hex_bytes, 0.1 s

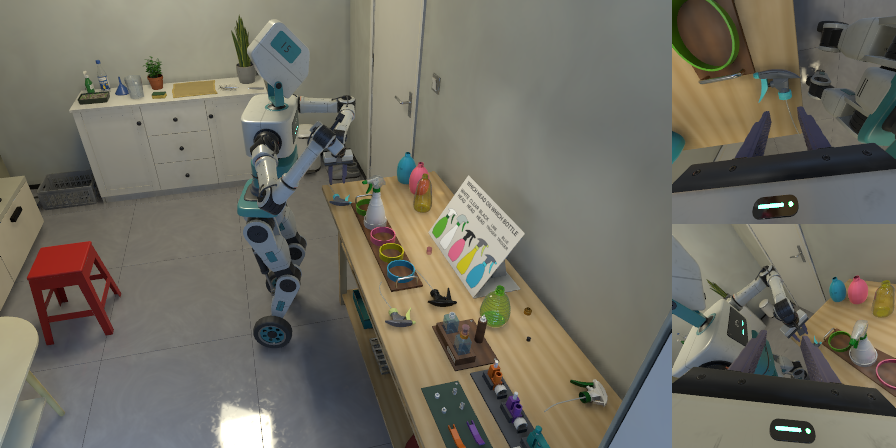R -35 795 1708, 6 46 88, 70 61 -37, 64. L -14 1133 1986, -4 97 24, -98 1 -19, 50. Base. Camera 1239, -1 57 82, 100 2 0

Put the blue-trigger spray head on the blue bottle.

8967037D584F8118907FB80480080D8008008009C8800800800
